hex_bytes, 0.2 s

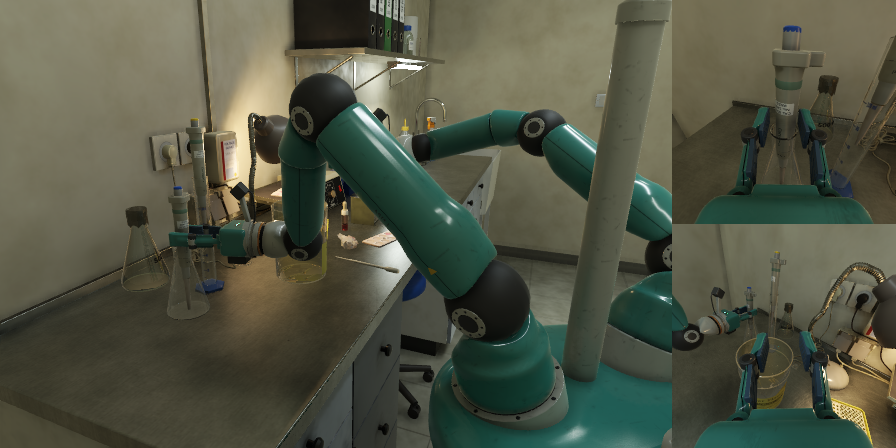R -12 177 1057, -95 5 -31, -31 -15 94, 40. L -292 282 824, -99 0 15, 15 1 99, 37. Camera 1343, 0 30 95, 100 1 0

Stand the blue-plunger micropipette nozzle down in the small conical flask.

8008008008008008009558008008008008008007AA
